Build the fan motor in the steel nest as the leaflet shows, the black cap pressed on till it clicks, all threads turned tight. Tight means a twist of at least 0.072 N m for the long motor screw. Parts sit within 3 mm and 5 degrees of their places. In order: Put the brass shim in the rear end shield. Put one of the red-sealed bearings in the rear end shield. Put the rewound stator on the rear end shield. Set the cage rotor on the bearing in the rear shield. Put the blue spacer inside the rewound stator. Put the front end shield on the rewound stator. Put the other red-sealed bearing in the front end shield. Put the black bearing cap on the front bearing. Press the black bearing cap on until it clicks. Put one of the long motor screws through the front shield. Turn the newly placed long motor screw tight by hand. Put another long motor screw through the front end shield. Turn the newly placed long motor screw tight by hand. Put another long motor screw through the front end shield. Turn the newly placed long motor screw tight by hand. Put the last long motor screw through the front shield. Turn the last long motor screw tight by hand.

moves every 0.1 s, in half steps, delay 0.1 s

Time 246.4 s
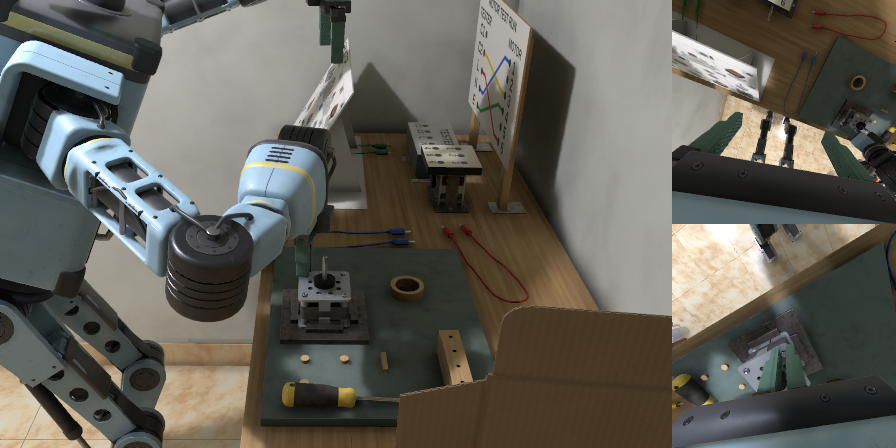C529 R492663502500600501553499585008e467616429 L500593581500600500518500402110e461572638

R501500495498610501500
R501500495498612501500e500500500
R501500495498612501500
R500500493498610501500
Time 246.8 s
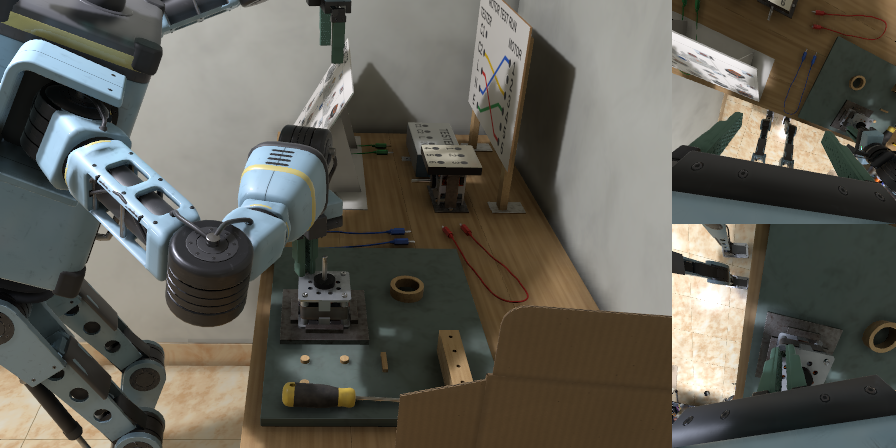C529 R492663503500600501596500528008e467617430 L501593581500600500518500402110e461572638

R499500494499612503500
R499500494499610503500
R499500494499610503500
R497500495499612503500e500502500
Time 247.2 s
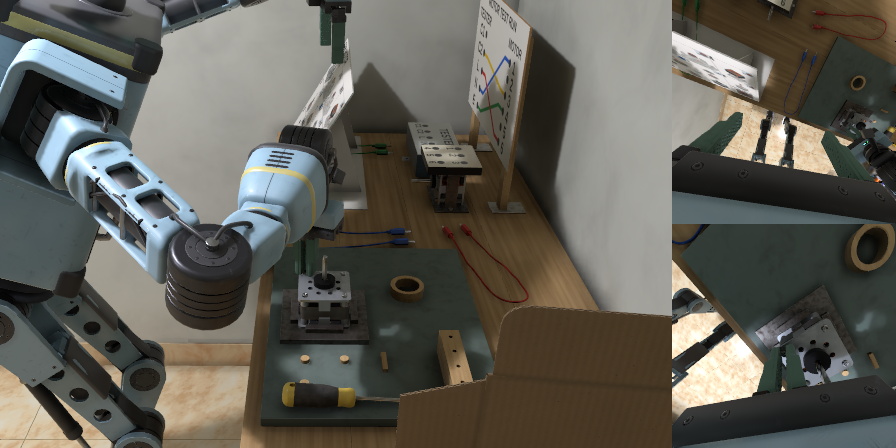C529 R493663502501600501585500447008e466619430 L501593581500600500518500402110e461572638

R497500495499610503500
R497500495499610503500
R495500496499610503500
R495500496499612503500
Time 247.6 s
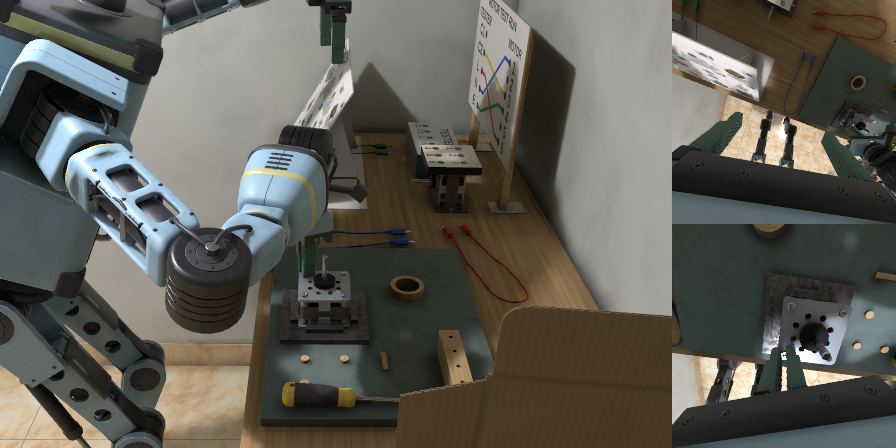C529 R493663502501600500507500400008e466621430 L501593581500600500518500402110e462572638

R496500498500610504500e498504501
R496500498502608503500
R496500498501610502500
R496500498499612503500
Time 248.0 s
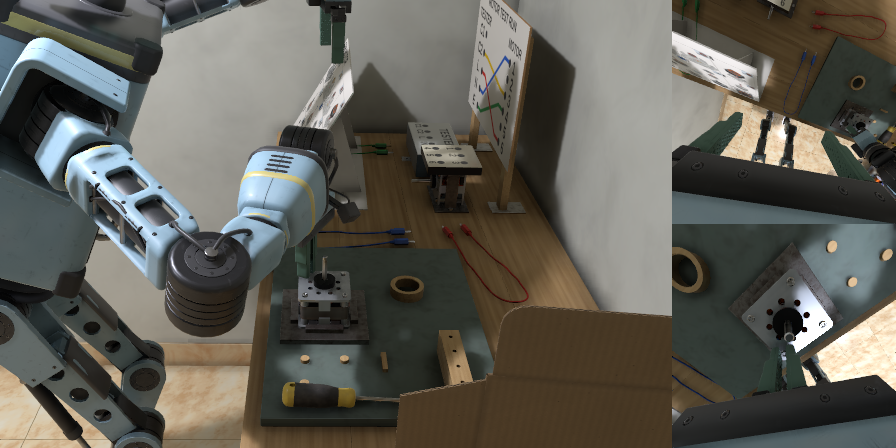C529 R493663502501600501430501428008e465622431 L501593581500600500518500402110e461572638

R497500499499610503500
R497498499501610502500e499504503
R497498499501594502510
R497498499500516500508
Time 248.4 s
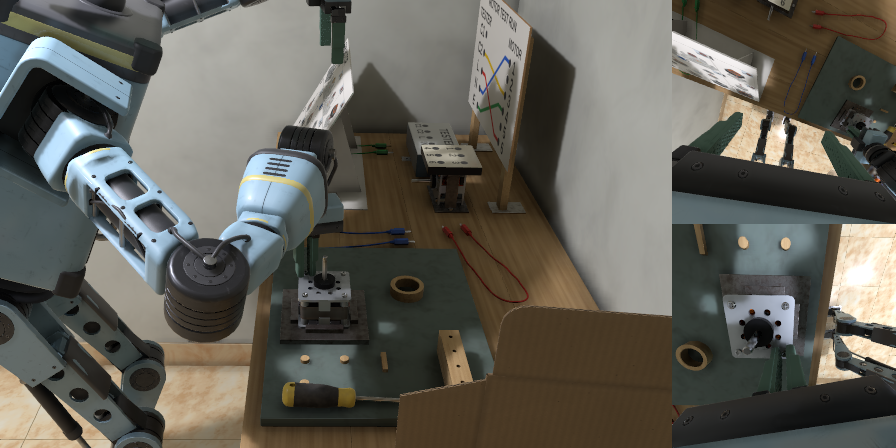C529 R492663502500600500400500499015e465624431 L501593581500600500518500402110e461572638

R500500500500436500500
R500500500500396500500
R500500500499390498500
R500500500499390498500
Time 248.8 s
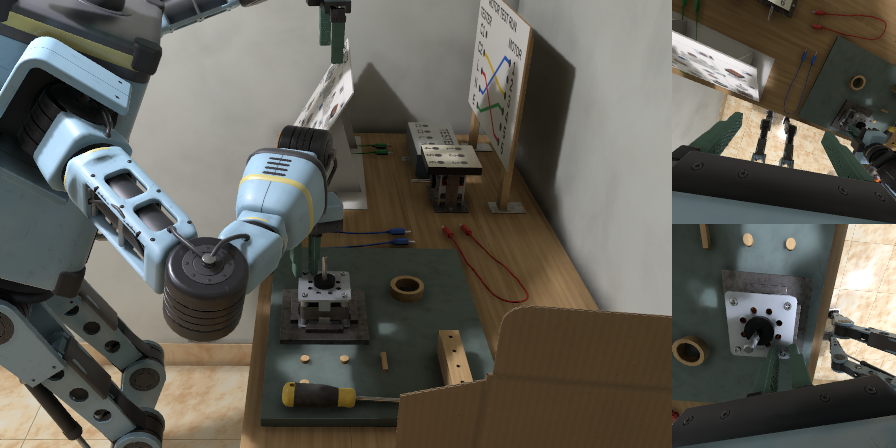C529 R492663502500600501415500448016e465623431 L501593581500600500518500402110e461572638

R500500500499390498500e503486498
R500500500499390498500
R500500500500388500500
R500500500500388500500
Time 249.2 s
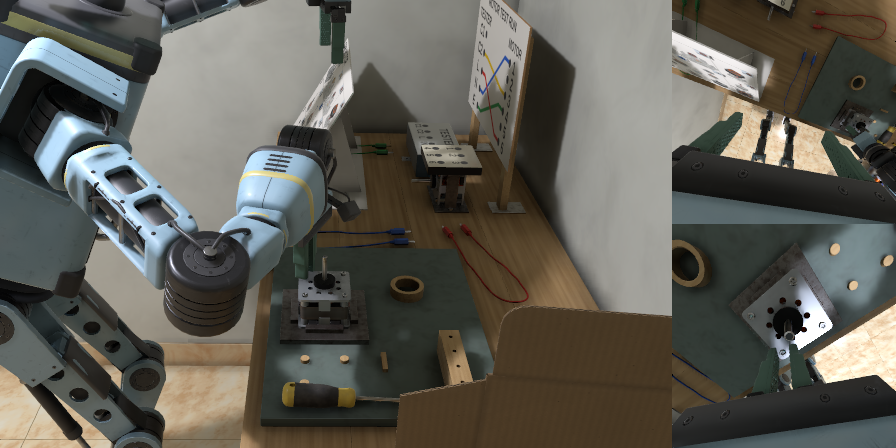C529 R492663502500600500482500402016e466620430 L501593581500600500518500402110e461572638

R500500500499392498500
R500500500499390498500
R500500500499390498500e503488498
R500500500500390500500
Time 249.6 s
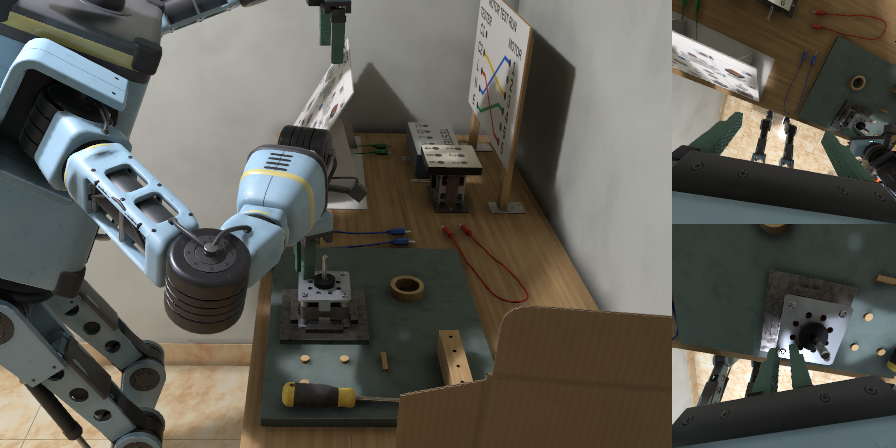C529 R492663502500600500560500420016e466619430 L501593581500600500518500402110e461572638

R500500500500390500500
R500500500499390498500
R500500500499390498500
R500500500499388498500
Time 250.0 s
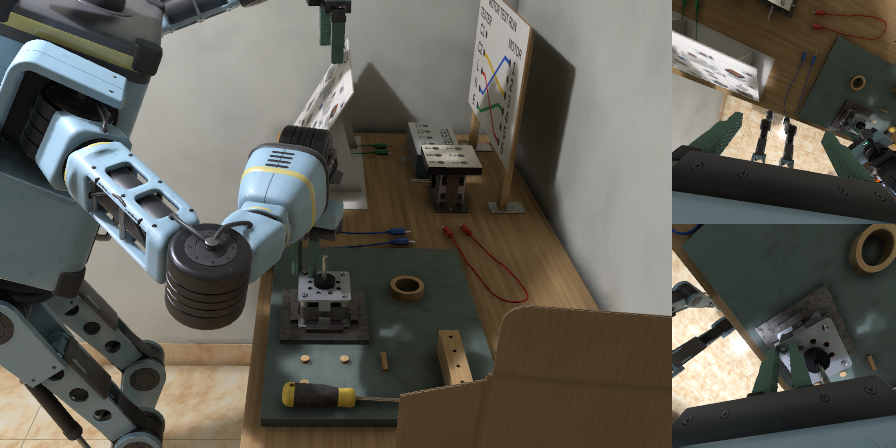C529 R492663502500600500600500491016e466618430 L501593581500600500518500402110e461572638

R500500500499388498500e502486499
R500500500499388498500
R502498499500390500500
R500500500500390500500
